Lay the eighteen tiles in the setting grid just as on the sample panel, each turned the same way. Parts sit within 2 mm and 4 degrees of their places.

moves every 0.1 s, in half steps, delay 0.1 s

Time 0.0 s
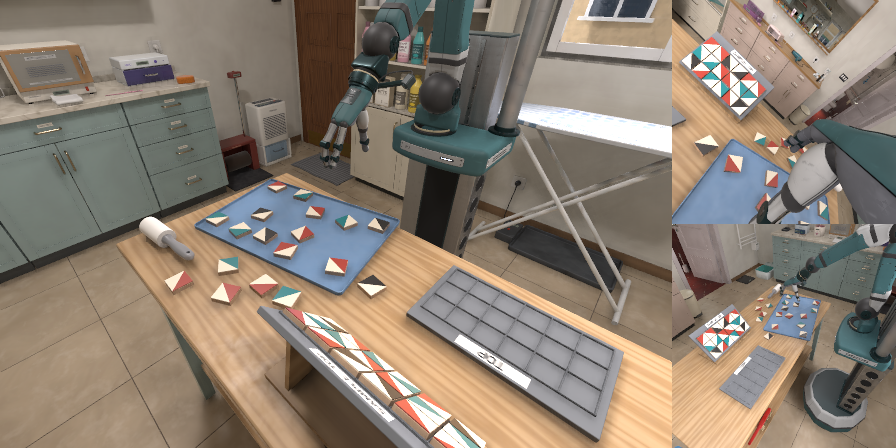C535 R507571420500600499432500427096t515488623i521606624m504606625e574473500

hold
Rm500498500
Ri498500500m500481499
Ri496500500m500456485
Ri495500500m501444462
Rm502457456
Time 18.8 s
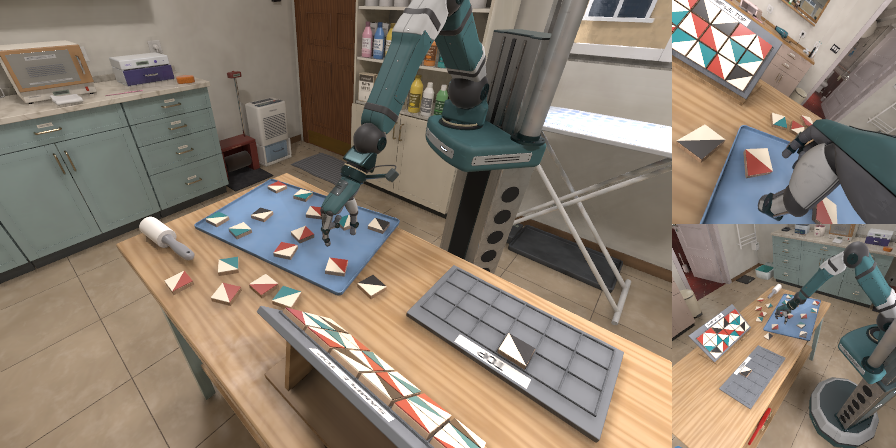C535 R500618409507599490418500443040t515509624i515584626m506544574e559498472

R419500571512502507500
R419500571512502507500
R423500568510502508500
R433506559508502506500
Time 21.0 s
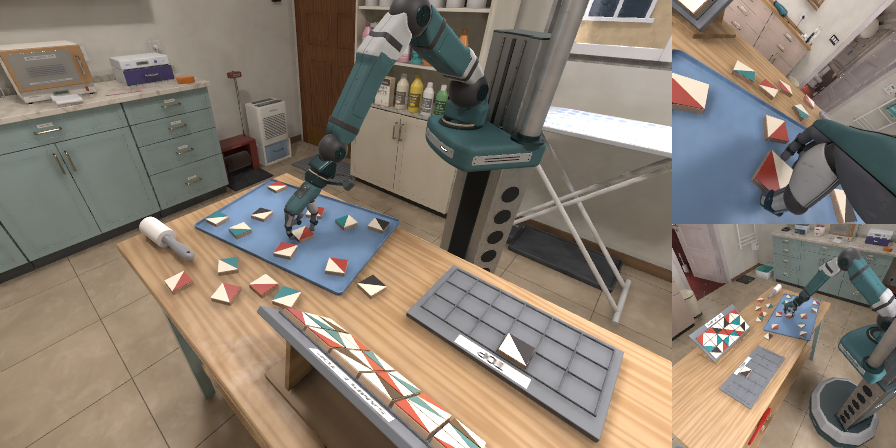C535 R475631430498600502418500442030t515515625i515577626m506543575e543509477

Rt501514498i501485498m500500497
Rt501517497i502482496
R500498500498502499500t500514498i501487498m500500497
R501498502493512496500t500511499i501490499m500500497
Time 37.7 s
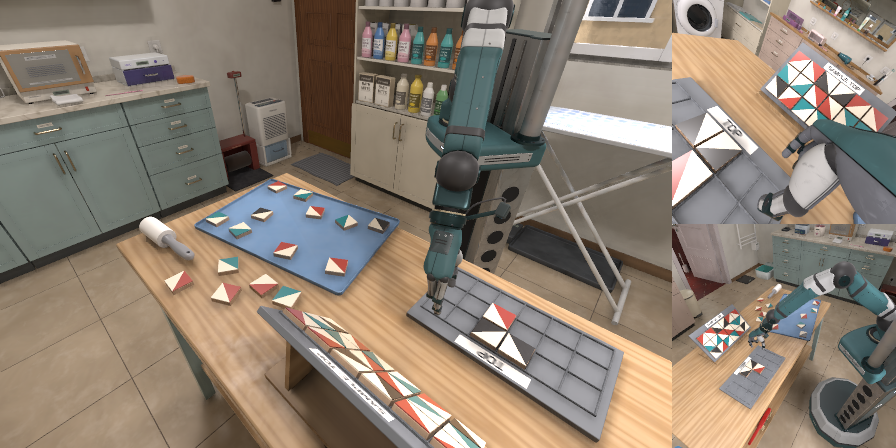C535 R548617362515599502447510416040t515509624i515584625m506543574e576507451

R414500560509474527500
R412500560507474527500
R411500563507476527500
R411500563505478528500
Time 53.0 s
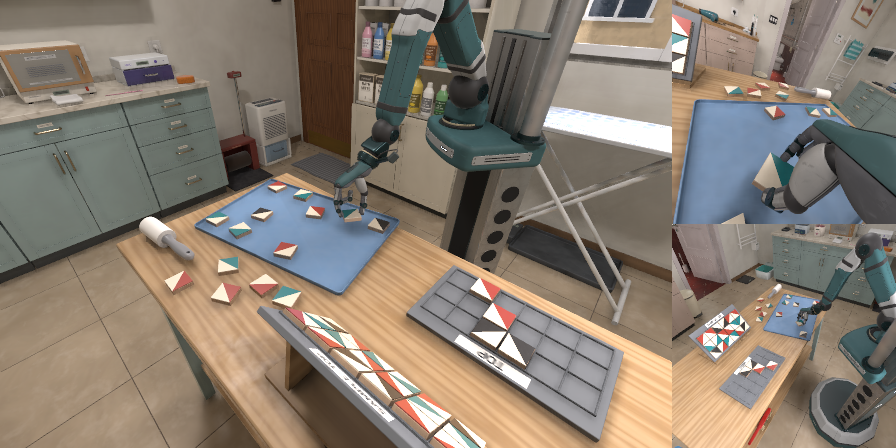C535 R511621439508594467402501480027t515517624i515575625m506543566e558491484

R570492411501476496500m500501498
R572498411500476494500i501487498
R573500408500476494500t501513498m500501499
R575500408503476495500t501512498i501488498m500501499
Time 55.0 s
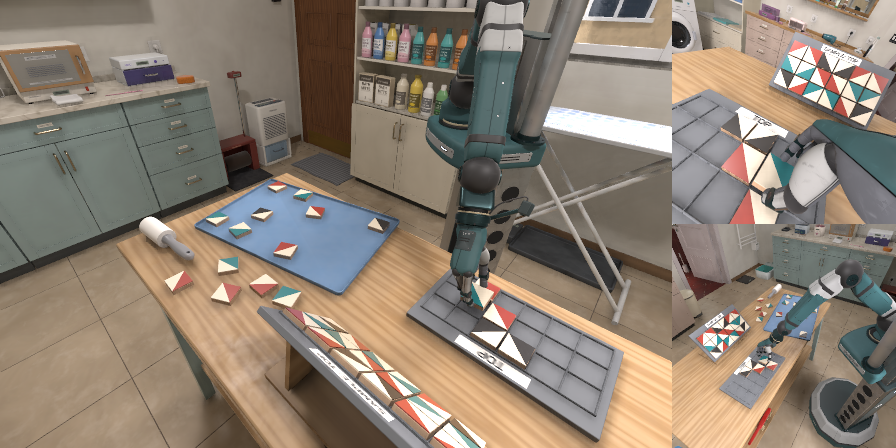C535 R571623366535593486431515429028t515517625i515575626m506545563e585504451

R500500500
R500500500i501491499
Rt501509499
Rt501507499i501493499m500500501
Rt501506499i501494499m500499502
Rt500505499m500499503
R498504499t500506499m500499503
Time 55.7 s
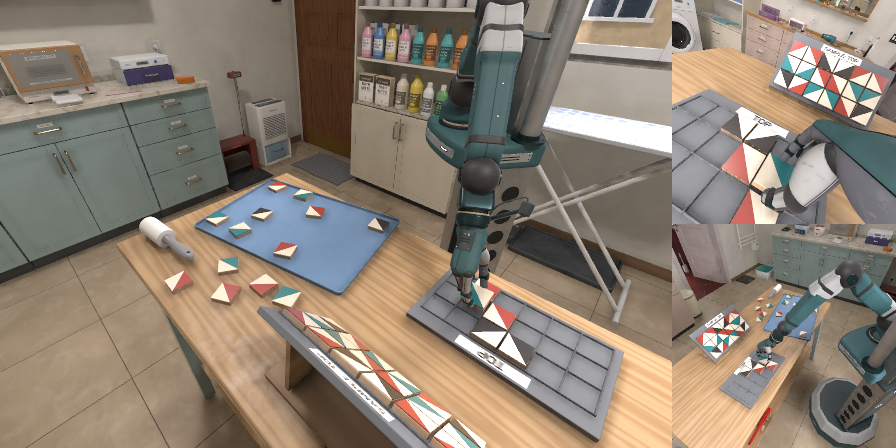C535 R571623365535593486431515429029t515517624i515575626m506545563e585504451

R495508497500502500500t501510499i501491499
R496512499t501515498i501487498m500500499
R498514501t501516498i501486497m500501498
R500512500t501514498
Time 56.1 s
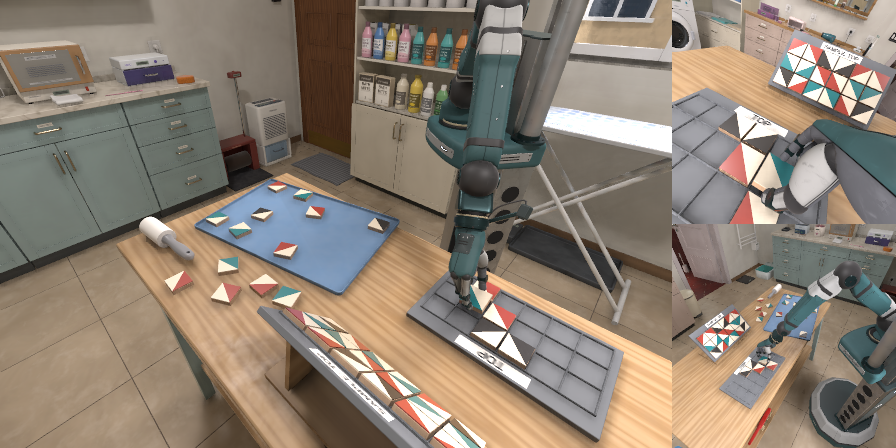C535 R570625365535593486431515430028t515517624i516575626m506544566e584505450

R500510500t501512498i501487497m500501498
R501506502t501511498i501489498
Rt501508499i501492499
Rt500503500i500497500m500500501
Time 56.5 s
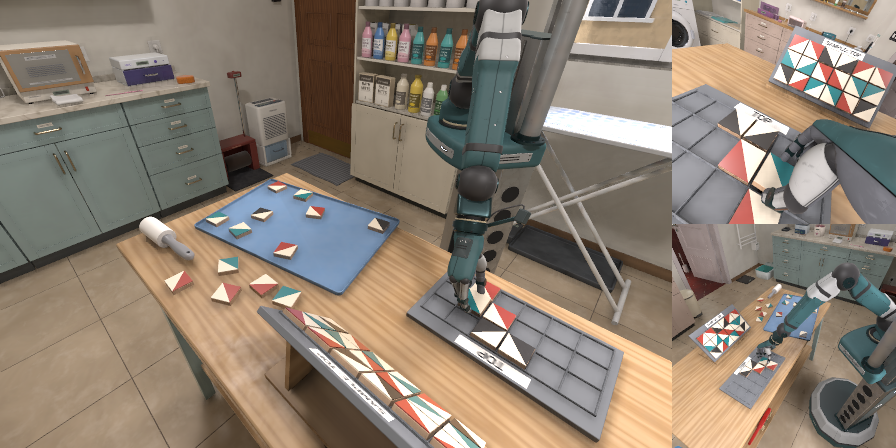C535 R570627365535593486431515430028t515517624i515575625m506545563e584507449

R500498500t500499500i500501500
R500496500t500497500i500503500
R500494500t500495500i500505500
Rt500493500i500508500m500499504
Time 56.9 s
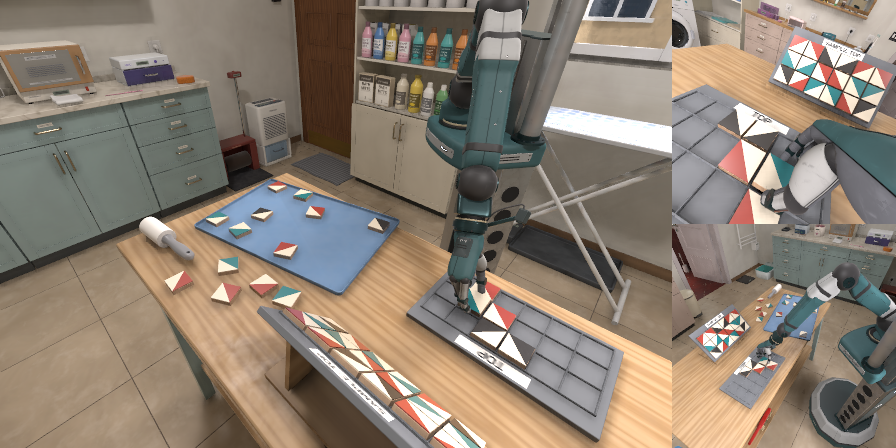C535 R570626365535593486431515430032t515515624i515577626m506545564e584506449

Rt500496500i500505500m500498507
Rm500499508
hold
R498496501t500499500i500501500m500500503
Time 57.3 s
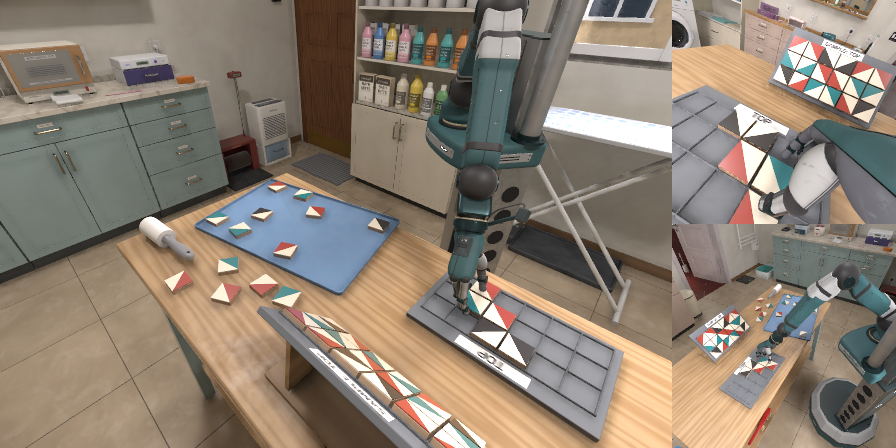C535 R570626365535593486431515430038t514510624i515583626m506544571e584506450

R486476504m500500502
R470458506501500504500
R439460510502500508500
R408476514504502509500
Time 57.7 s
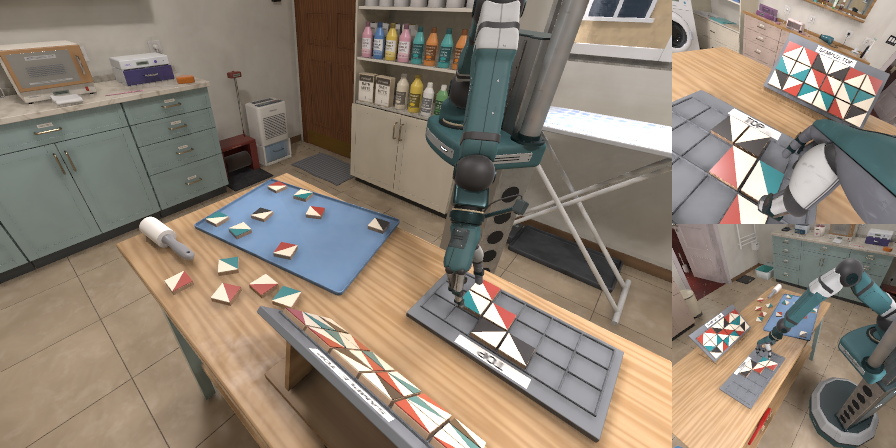C535 R563620366532594487430514430040t515509624i515584626m506544574e582503453

R392490516504502509500
R391496516505502511500
R391498518505500511500
R389500519505500511500
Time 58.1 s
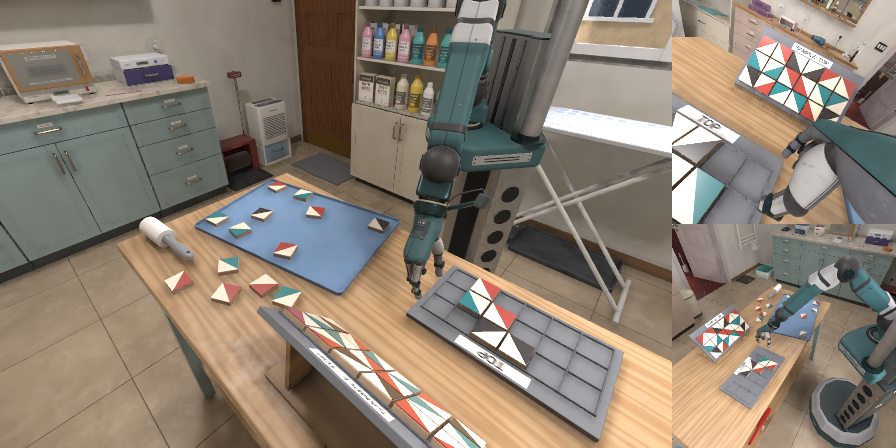C535 R544618369526596489429511431040t515509624i515584626m506544574e575504455

R387500519505500511500
R389498519505500511500
R390500521505500511500
R389500519505500511500
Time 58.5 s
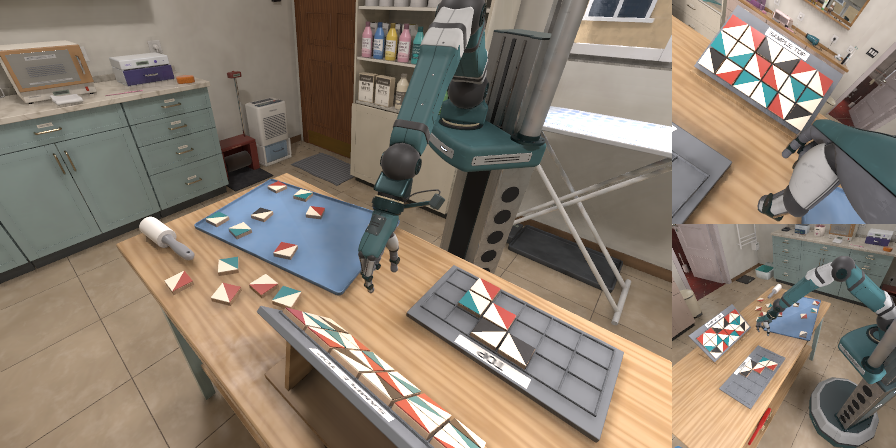C535 R520618373518598493428509431040t515509624i515584626m506544574e566507456

R389500519505500511500
R389498519505498511500
R390498521505498511500
R390500521503498512500
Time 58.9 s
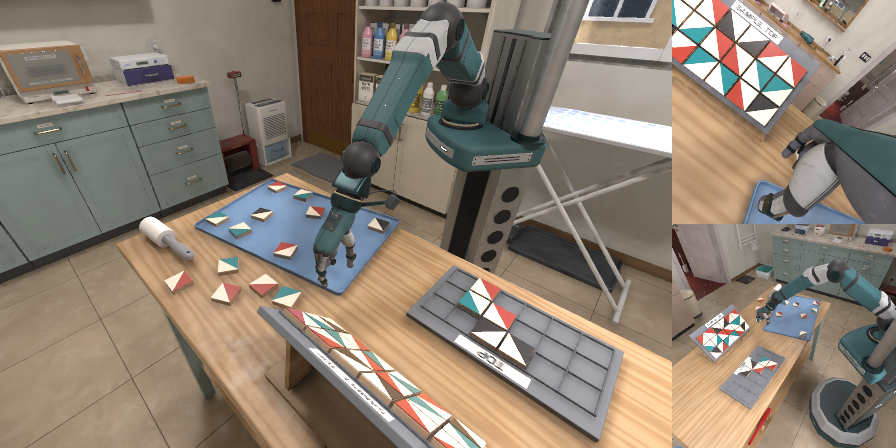C535 R494618377510600498428506431040t515509624i515584626m506544574e554516458

R389500519503498512500
R389500519505498511500
R391500518505498511500
R395502519503498512500
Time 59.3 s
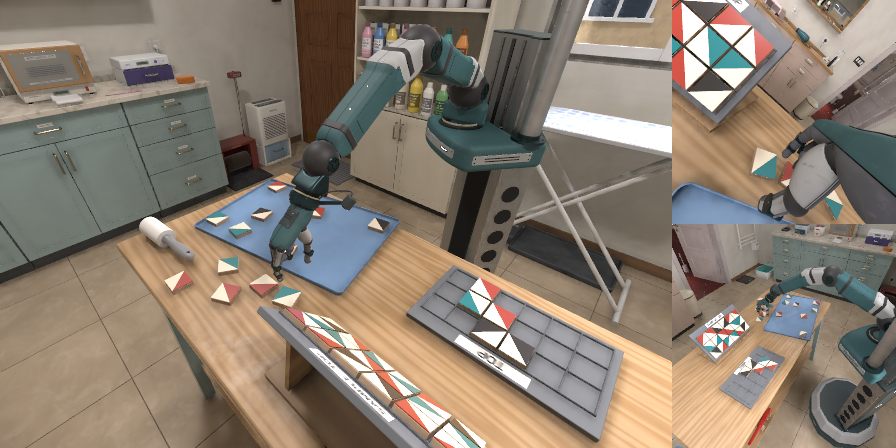C535 R473618381503600502429503430040t515509624i515584626m506544574e547524459

R409508517503498512500
R431514514503498510500
R462510506502498506500
R486504504
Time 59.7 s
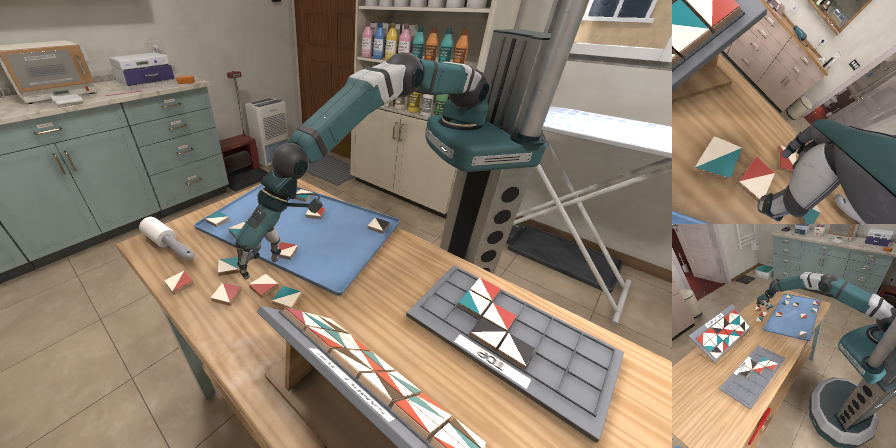C535 R456620384497600504430501429040t515509624i515584626m506544574e539538460

hold
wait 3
R500498500
hold
hold
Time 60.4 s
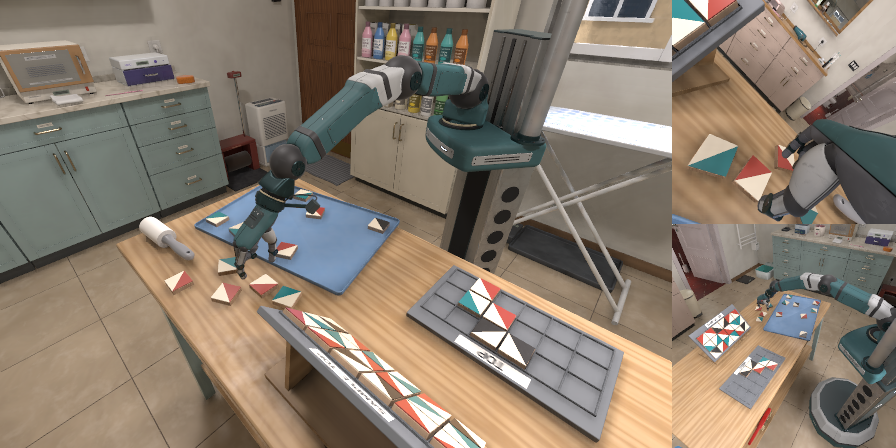C535 R456620384496600504430500429040t515509624i515584626m506544574e538540460

hold
R507520494
R512540489
R510554489499500498500
R503550495
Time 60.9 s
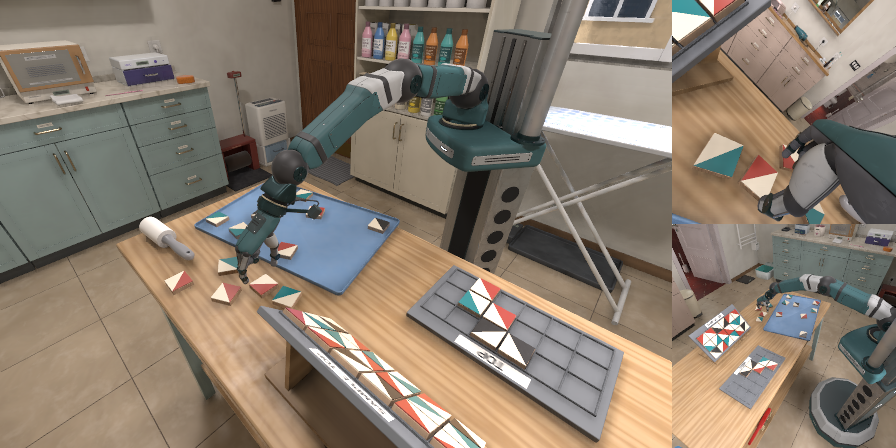C535 R457626382496600504430500429040t515509624i515584626m506544574e538544459

R502534499t501507500i501493500m500500499
R502514499t500504500i500496500m500500501
R500502500501498502500t500504500i500495500
R500500500501496502500t500503500i500497500m500500501
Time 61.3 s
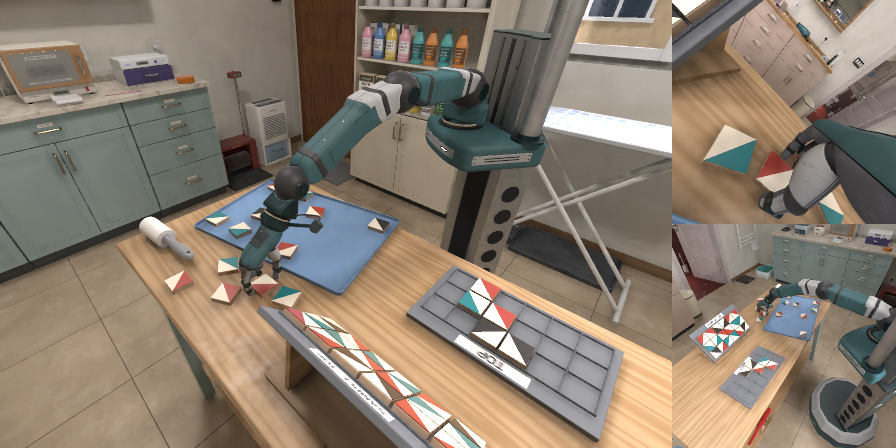C535 R457632382497600504430501429034t515513625i515580626m506544574e538547458

R500500500501498502500t500503500
Rt501500500
Rt501510499i501488498m500500498
Rt501517497i501482496m500500497
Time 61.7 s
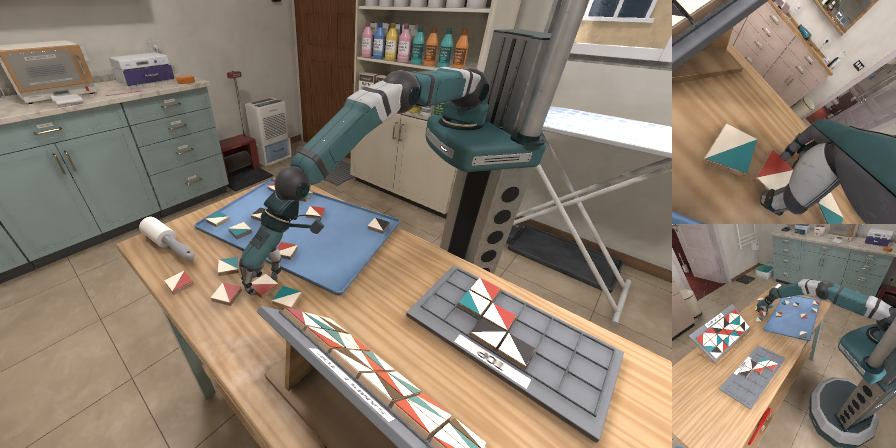C535 R457632382496600504431500428030t515515625i515577626m506544575e538547458

R500498500499502498500t501516498i501484497m500500497
R499498502495510495500t500512498i501488498m500500497
R497498503489520490500t500509499i501492499m500500497
R497500503486526487500t500506499i501494499m500500497
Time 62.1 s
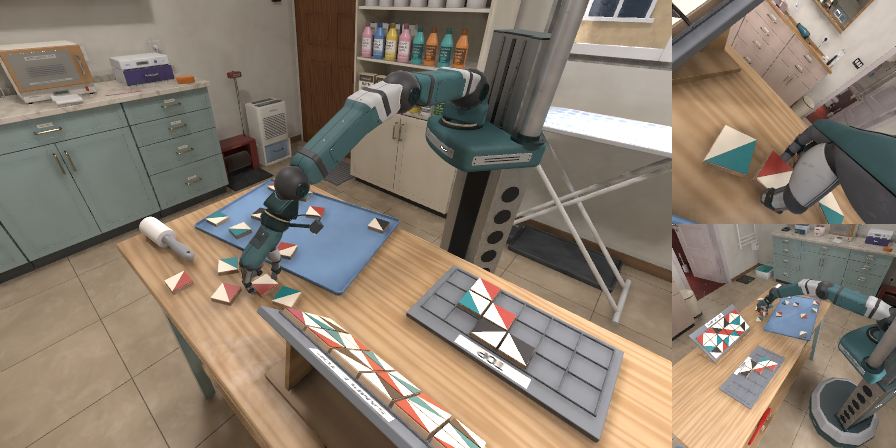C535 R457632382498600502427500431028t515516624i515574625m506544571e538547459

R499500504484528488500t500504500i501495500m500500497
R499500504482528488500t500503500i500496500m500500497
R497498505483528490500t500503500i500497500m500500499
R497500505483528490500t500503500i500498500m500500501
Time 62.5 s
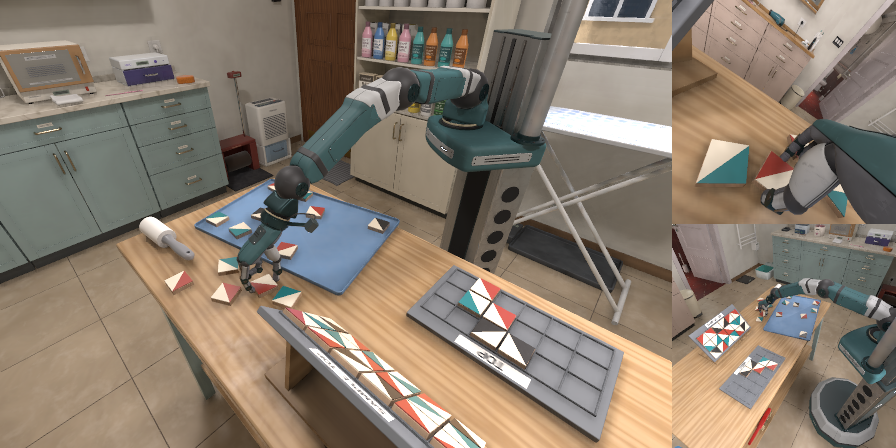C535 R457632382506599491416500446029t515515624i515575626m506544568e538545459

R499502504481528491500t500502500m500500502
R501500504481526491500m500500503
R501500504481522492500t501504499i501497499m500500503
R499500504489514497500t501509499i501492499m500500501
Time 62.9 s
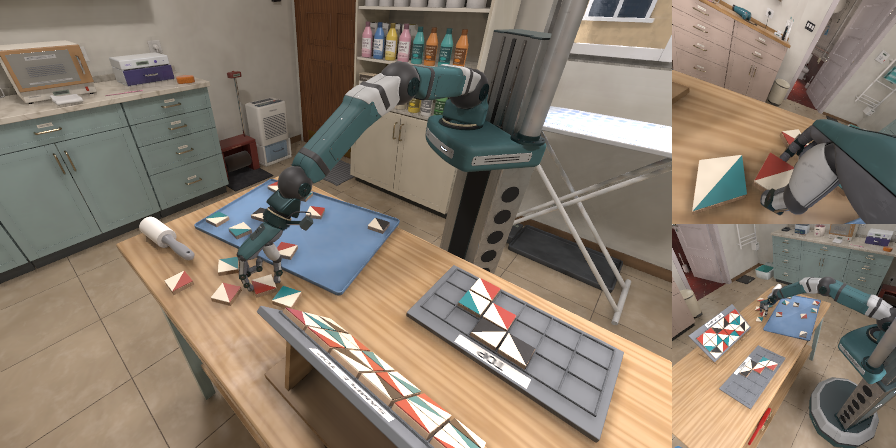C535 R457632383510597476407500464030t514515625i515575626m506544569e537542460

R501492502t501515498i501486498m500500498
R504468499t502521496i502480495m500500497
R514446496501498498500t502522496i502479495m500500497
R543444489501496498500t501518497i502482496m500500497
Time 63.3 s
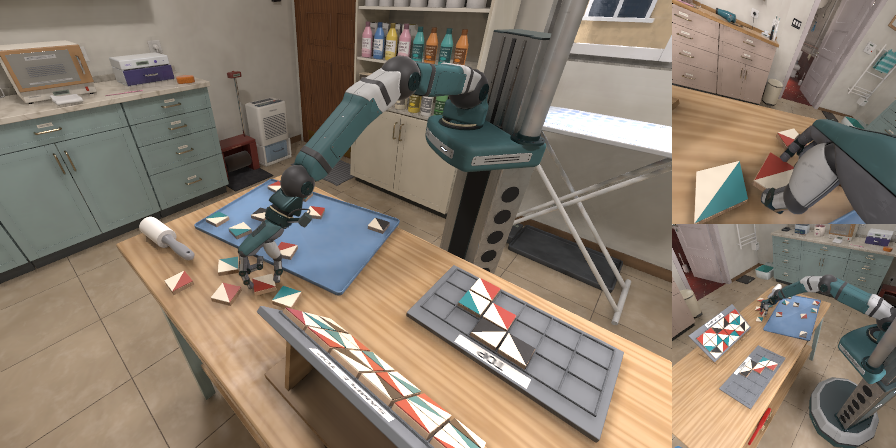C535 R457629383509595470405500469027t515517624i515574626m506544569e538539461

R574456481501492498500t501516498i502485497m500500497
R595474477501490496500t501514498i502487498m500500497
R603490475503488495500t501512498i501489498m500500497
R603498473503488495500t501510498i501491498m500501498
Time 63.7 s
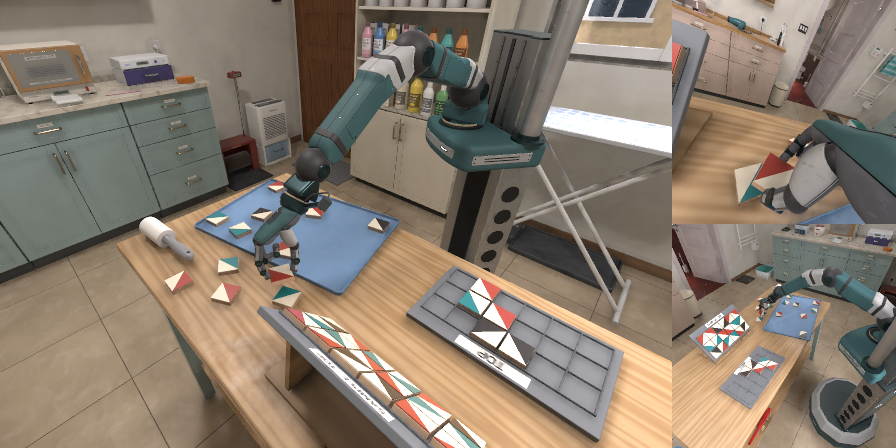C535 R471620379513595471406502465028t515516625i515574625m506544565e545525460

R604500471503486495500t501509499i501492499
R606498470503486495500t501508499m500501499
R606498472503486495500t501512499i501488498
R606500472503486495500t501514498i501486497
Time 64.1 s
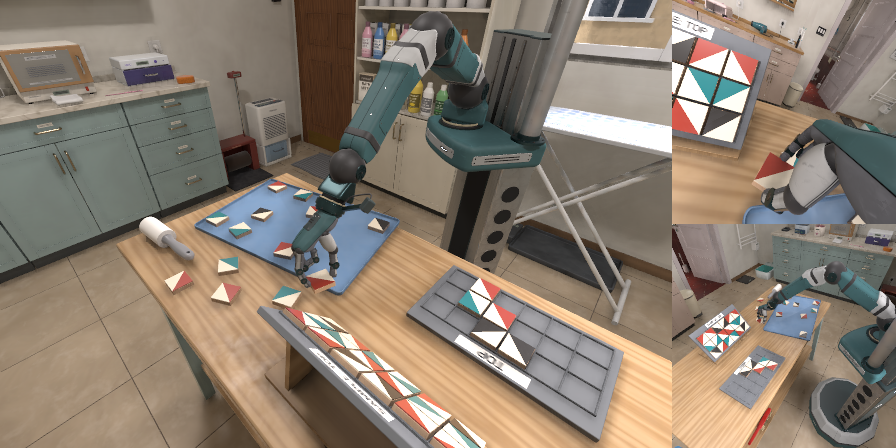C535 R493620374518595474410505456028t515516624i516575626m506545563e553517458

R606500472503486495500i501485497
R606500470503486495500i501486497
R606498470501486496500t501513498i501487498
R606500472501484496500i502488498
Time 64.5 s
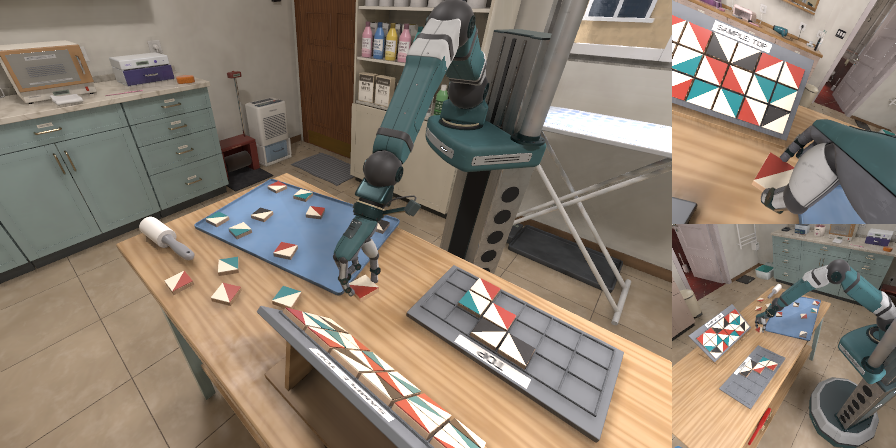C535 R515620368523595478416509447028t515516624i515574625m506545563e562512455

R606498472503484497500t501512498i502488498
R606500472503484495500
R606500472503484495500t501511499i501489498
R606500470503484497500i501488498
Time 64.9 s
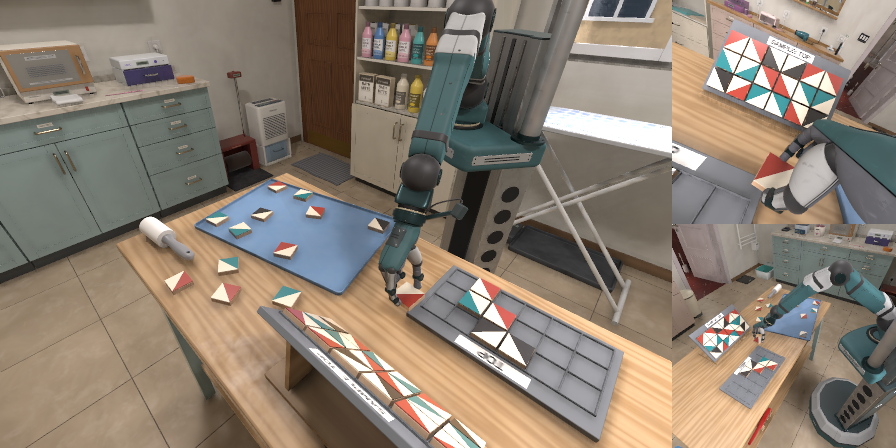C535 R537620363528594482422512438028t515517624i516574626m506545563e571509452

R603502473503486497500t501512499
R585512478501488498500
R564518483501492498500
R535514491501496498500t501511498i501489498
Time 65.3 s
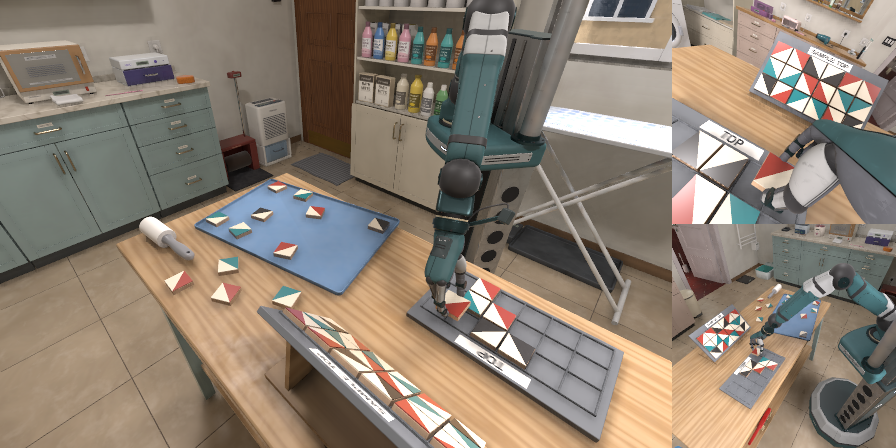C535 R559622357532594488430514430028t515516625i515574626m506545563e580510448

R514504496t501510498i501490498
Rt501509499
Rt501510499
Rt501514498i501487498
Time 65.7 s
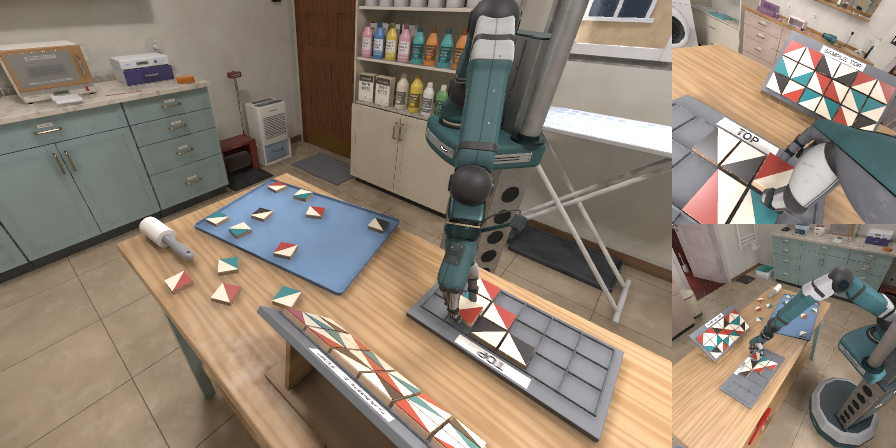C535 R562623356533594489431515429029t515516624i515574625m506545563e581511447

Rt501516497i501486497
Ri501485497
Rt501515498
Rt501514498i502486498
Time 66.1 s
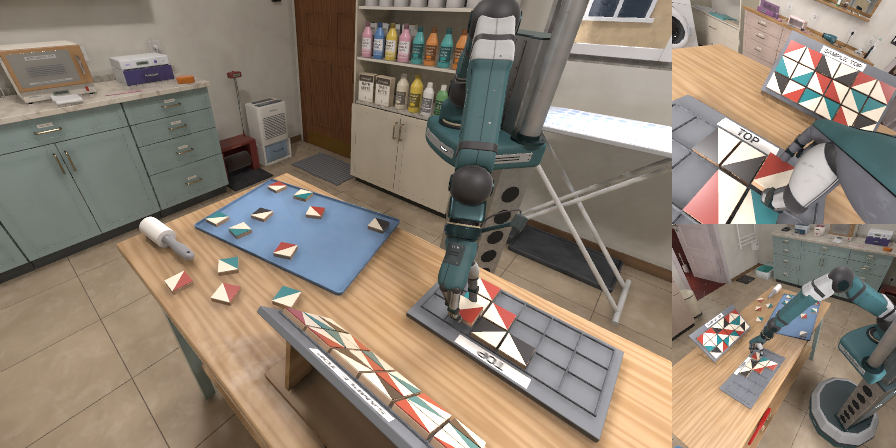C535 R562623356533594489431515429028t515517624i515574625m506545563e581511447

hold
Rt501512498i502488498
R498504501501498502500t500511499i501489498
R496508499t500510499i501490498
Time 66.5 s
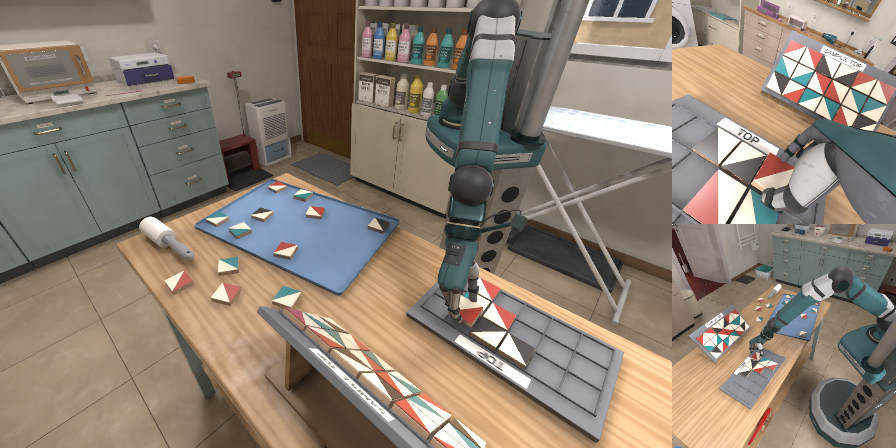C535 R562623356533594489431515429028t515516624i515574626m506545563e581511447

R498512499501498502500
R499512498t501510499i501491499
R500512500
R501510502t501512498i501490498
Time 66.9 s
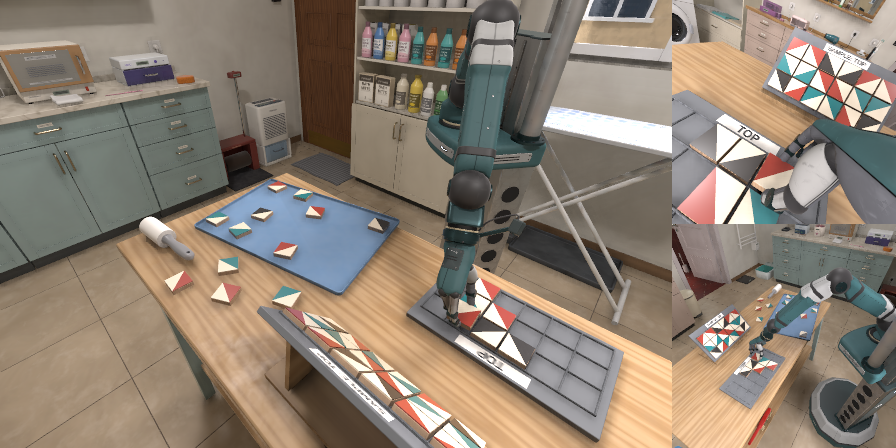C535 R561626356532594489432515428029t515516624i515574626m506545563e580513446

R501506502t501511499
R500502500t500507499i500492499
Rt500502500i500497500
R500498500t500499500i500501500
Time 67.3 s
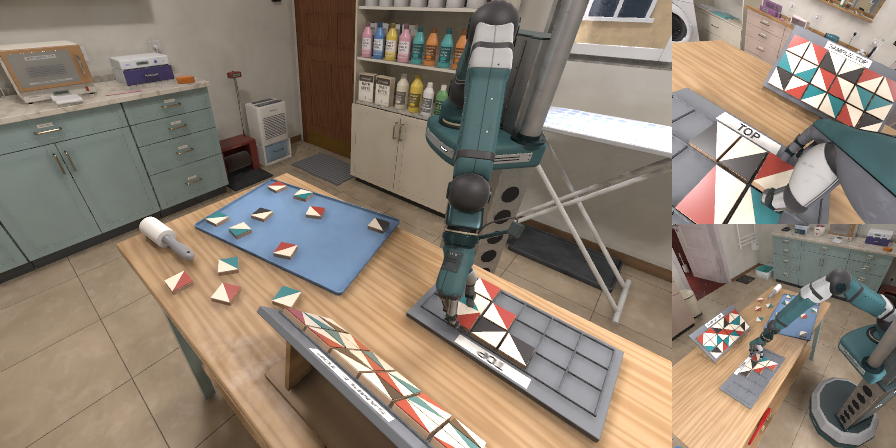C535 R561627356532594489432515428029t515516624i515575626m506545563e580513446

R501496502t500497500i501503500
R501494502t500495500i500505500
Rt500493500i500509500m500499505
Rt500496500i500506500m500499506
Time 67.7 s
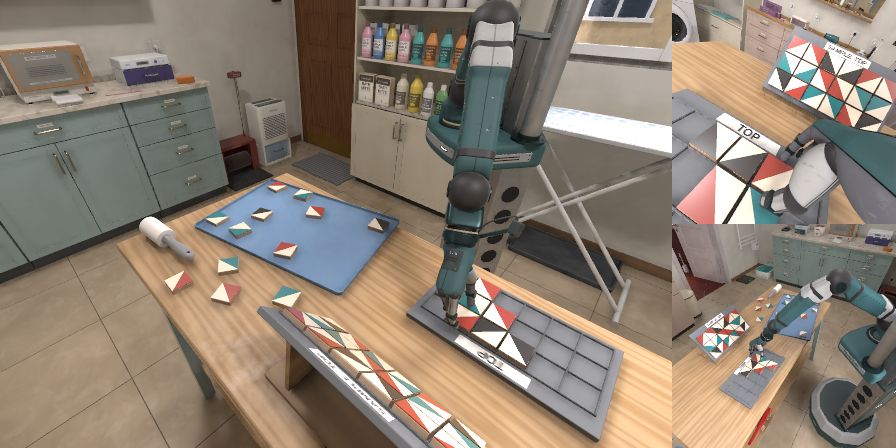C535 R562626356532594489432515428034t515512625i515579626m506545563e580513446

Rt500499500m500500507
Rm500500506
R499496502t501500500i500501500m500500505
R496474509502498501500m500499504
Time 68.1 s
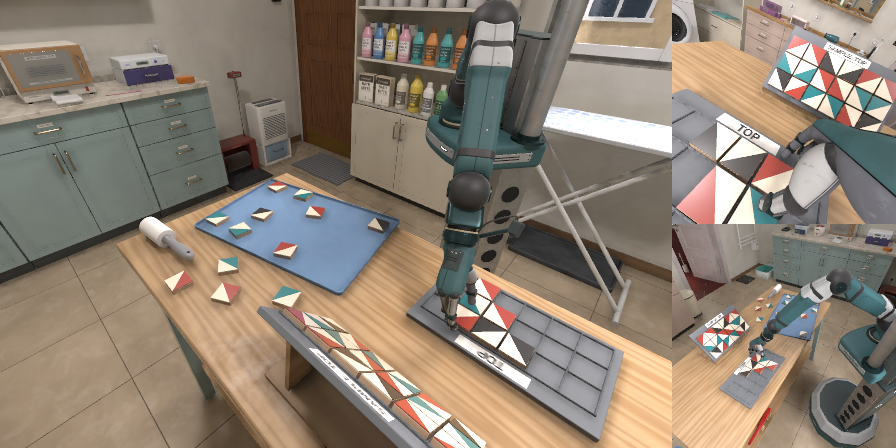C535 R562626356532594489432515428039t515510625i515584626m506544571e580513446

R492454523503494505500t500499500
R479456553504490509500
R467472585505486513500
R460486599506486515500
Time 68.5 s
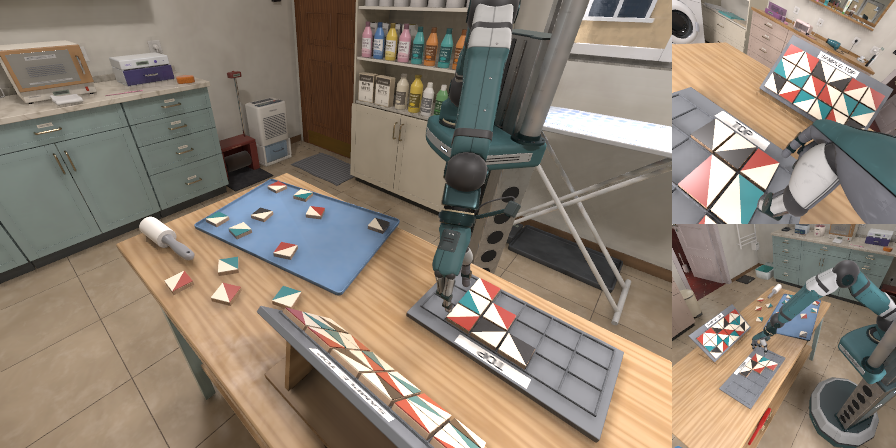C535 R558619364528596493435513425040t515509625i515584626m506543574e580506451

R460496601506486515500
R460500601506486517500
R459500604508486516500
R459500604508488516500
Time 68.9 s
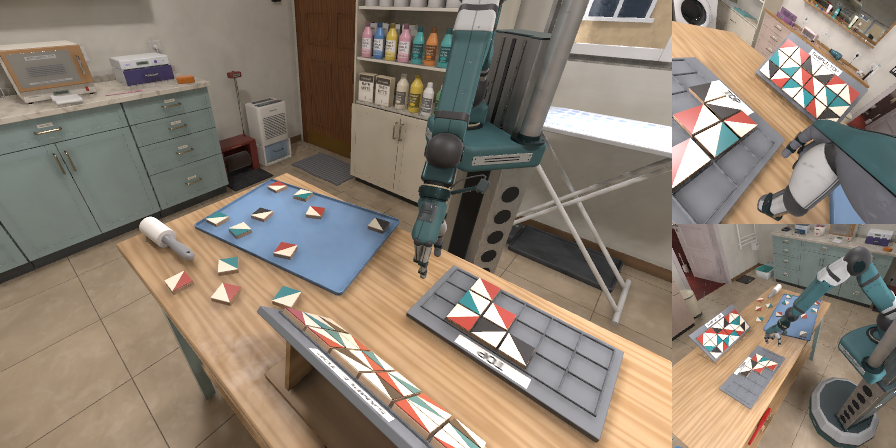C535 R549618389515599500443509419040t515509625i515584626m506543574e577494464

R458500602506490515500
R458500602506492515500
R457500604506494517500
R457500604505496517500
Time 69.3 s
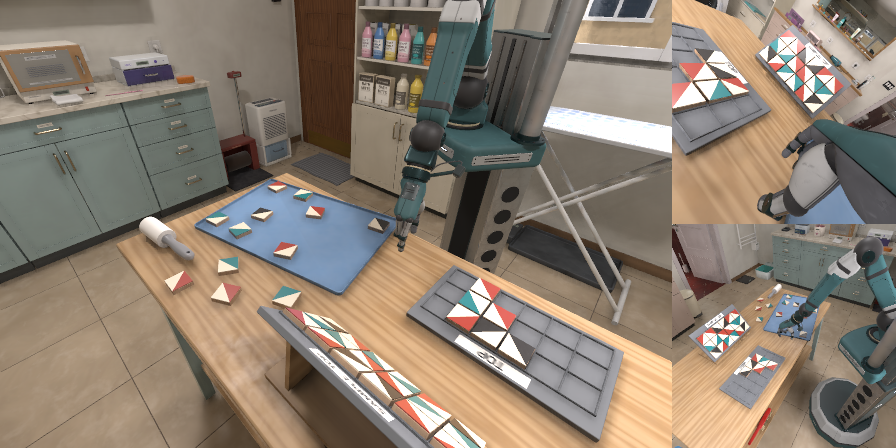C535 R541618408504600504447506416040t515509625i515584626m506543574e576490471

R457500604505498517500
R457500604506500517500
R458502602506502515500
R465508586505502513500
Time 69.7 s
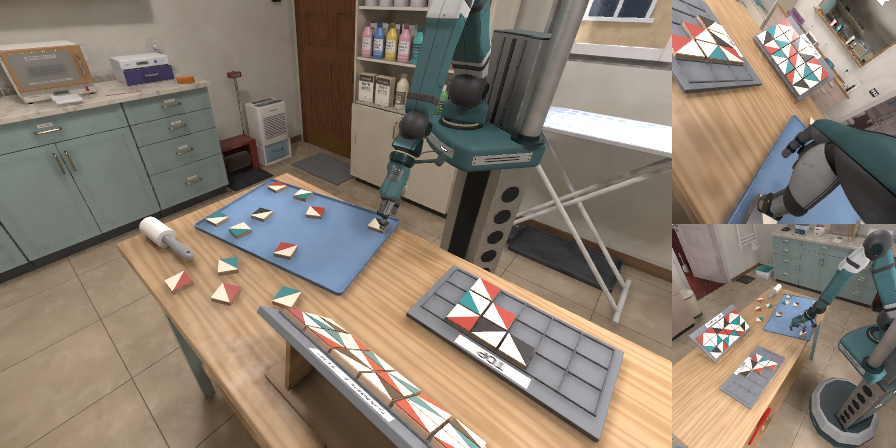C535 R532618429492599507447502415040t515509625i515584626m506543574e574485480

R472514565503502512500
R481510538
hold
hold
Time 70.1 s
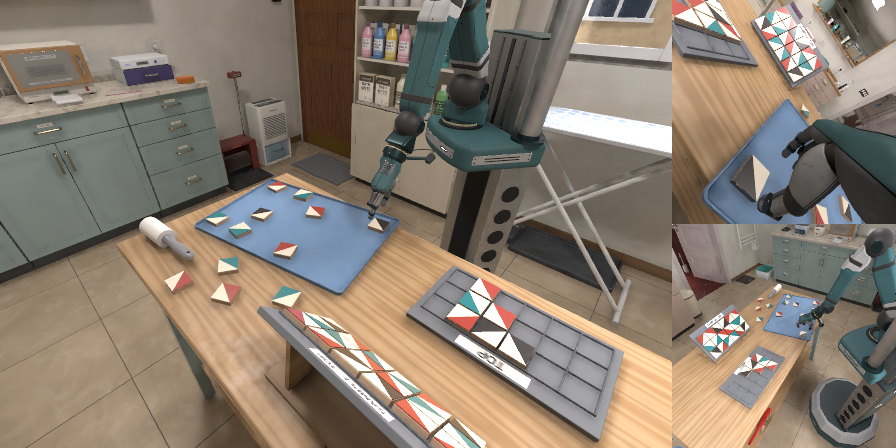C535 R528619441485599509446500416040t515509625i515584626m506543574e570485485

hold
hold
R500500500500500500500
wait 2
R507520496500498500500
R513540493
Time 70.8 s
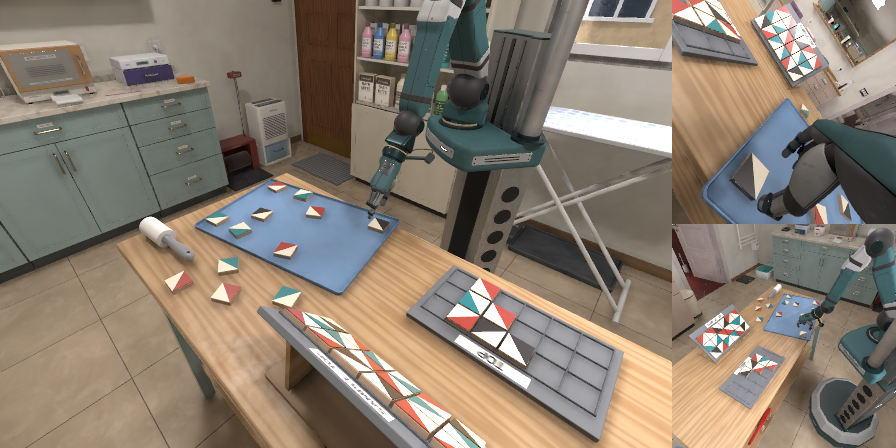C535 R528619441485599509446500416040t515509625i515584626m506543574e570485485

R511552493499498498500
R508550498499500498500i500501500
R504534499t500508500i500492500m500500499
R500514500t500504500i500496500m500500501
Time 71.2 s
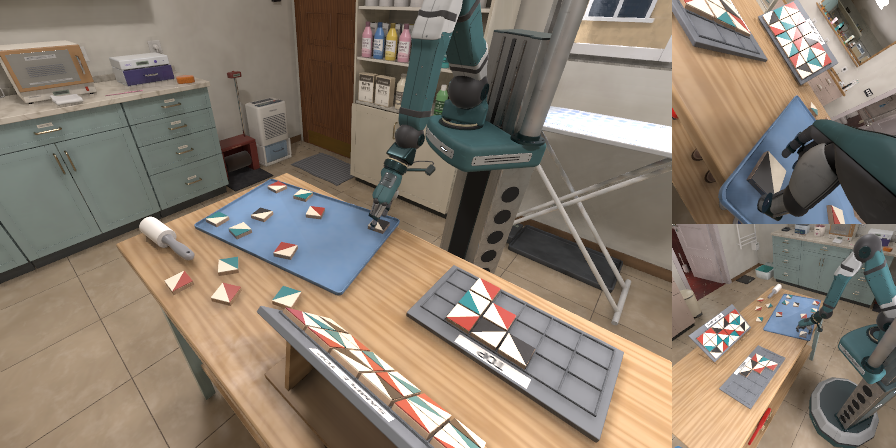C535 R530630440487599509447500415040t515509625i515585626m506543574e563492476

R500502500501498502500t500501500i500499500
R502500499501496502500t501514498i501487498m500500499
Rt500503500i500495500m500501500
R500500500t500503500i500495500
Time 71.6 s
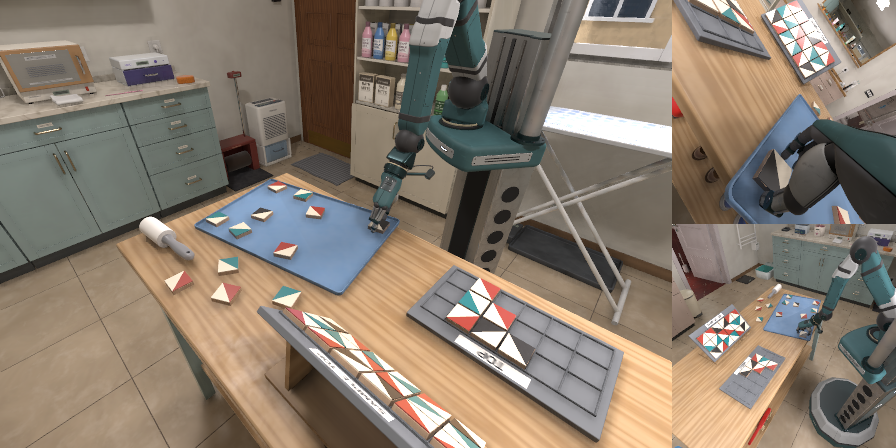C535 R530631440485598509448500415028t515517624i516576625m506543574e563493476

Rt501509499i501489499m500500499
Rt502524495i503476494m500500497
Rt503532491i504469490
R500498500t502527493i503474492m500500497
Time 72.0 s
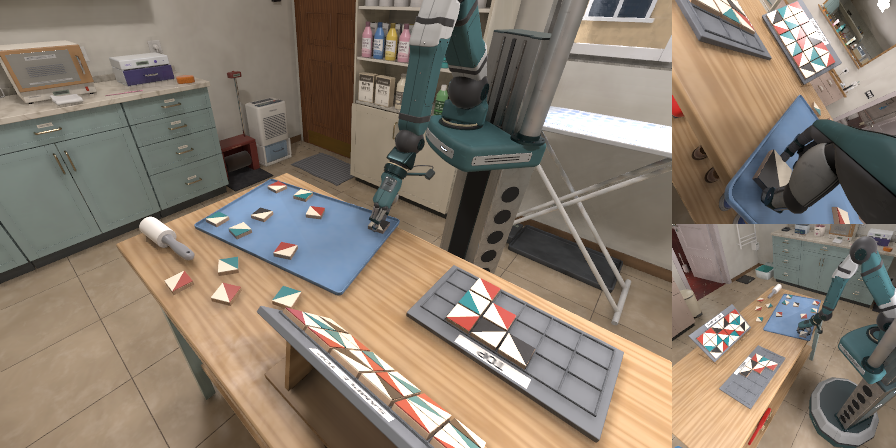C535 R530631440485598509448500415027t515518624i517574625m506544572e563493476

R502494499t502525494i502476494m500500497
R506478490500496500500t501522496i500479495m500500497
R514464476500492500500t501519496i500482496m500500497
R532466448500484500500t501515497i500486497m500500497
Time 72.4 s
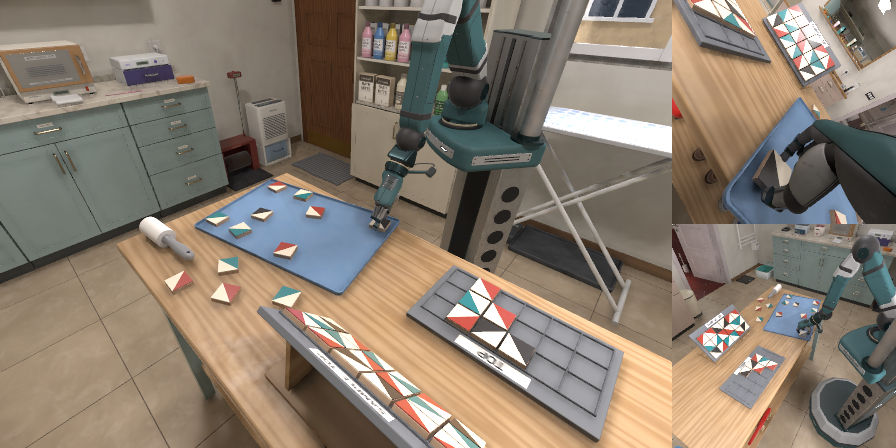C535 R531628438485598509450500414027t515518624i515574625m506544569e565491477

R548480421500478500500t501511498i502489498m500500497
R555498409500474500500t500508499i501492499m500500497
R555512411500476500500i501492499m500500497
R543530435500482500500t501511499i501489499m500501498
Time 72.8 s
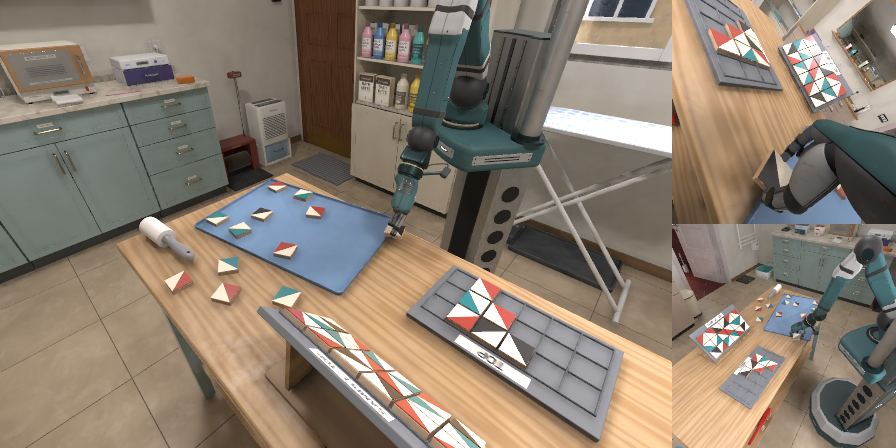C535 R540625422483598507464500407028t515517624i515575625m506544565e572490474

R529542459498490501500t501509499i501491499
R516532481t500503500i500497500m500500501
R507514494498502499500t500499500i500501500
R502502499496512491500
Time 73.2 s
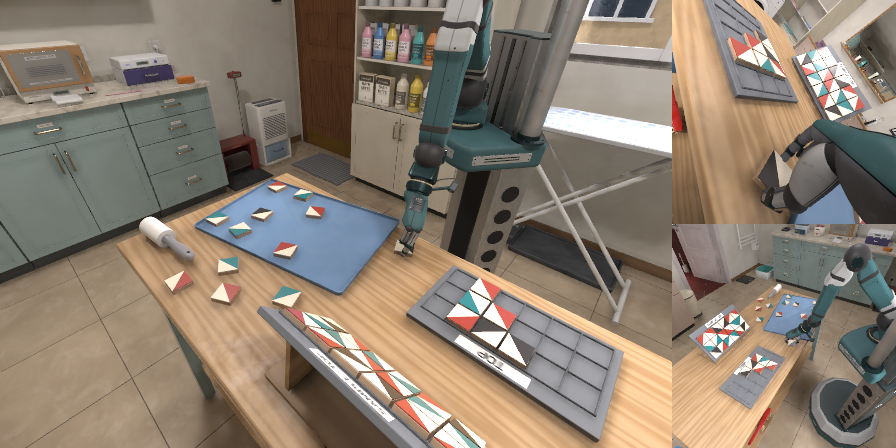C535 R544632415483598505470500404029t515516625i515576626m506544564e572496465

R498500501494524483500
R496500501492530479500
R494500502491532480500
R495498503489532482500
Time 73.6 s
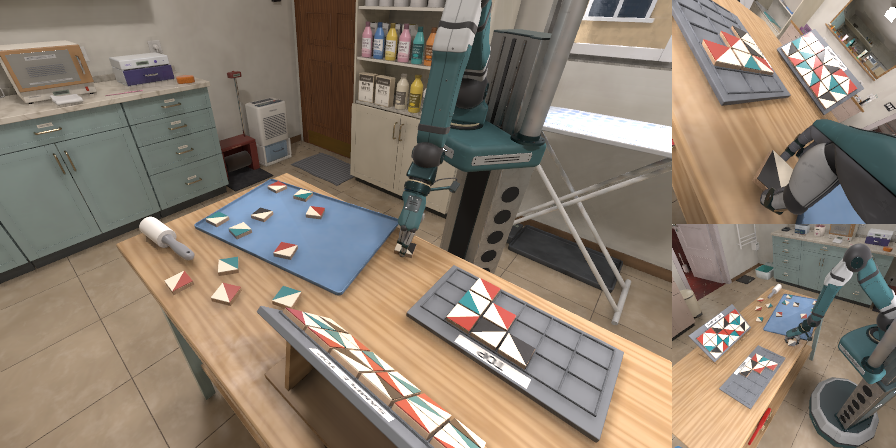C535 R544632415497600501451500413030t515515624i515577626m506544565e571496465

R497500503489530482500
R497500503487530483500i500499499
R497500503485532483500
R495500505485532483500
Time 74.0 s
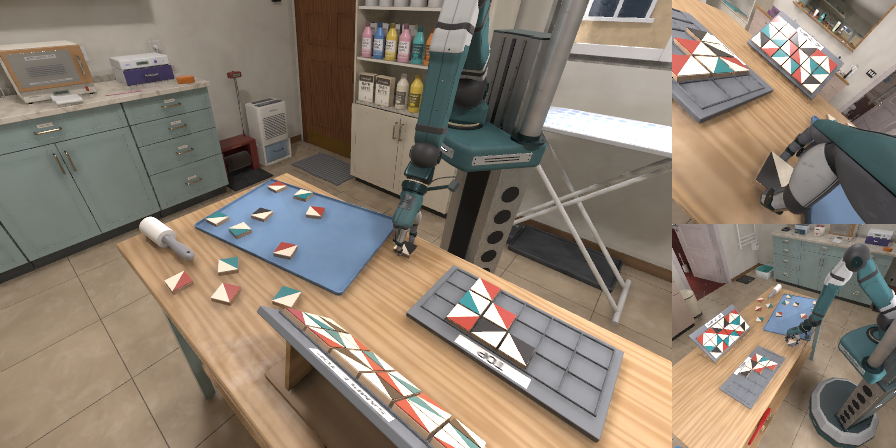C535 R544632415510599491433500426030t515515624i515577625m506544565e570496466

R496500507484530486500i500499500
R498502507482530486500t500504500i500497500m500499509
R499502504482530486500t500509499i501493499m500499507
R499502504480528487500t501513498i502488498m500500502
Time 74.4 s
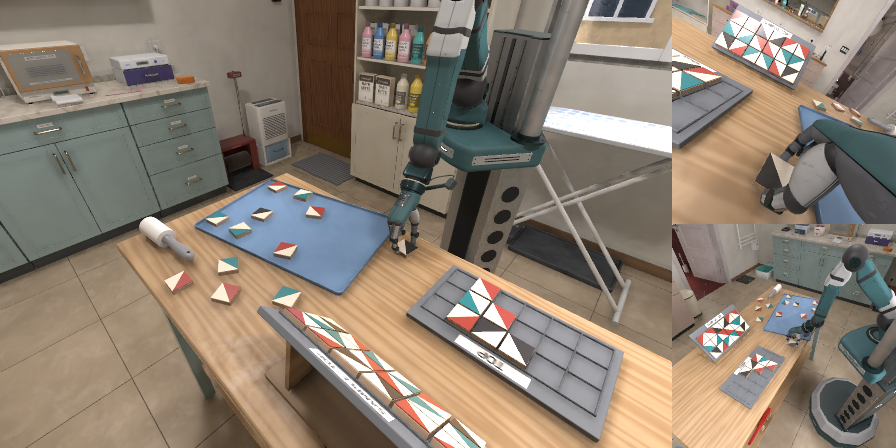C535 R544632415516596477419500441029t515516625i515576625m506543569e569497465

R499502504478528487500t501510499i501490499m500500497
R500502506476526488500t501508499i501492499
R500502506476526488500t500506500i500494500m500500497
R500502506474524488500t500504500i500496500
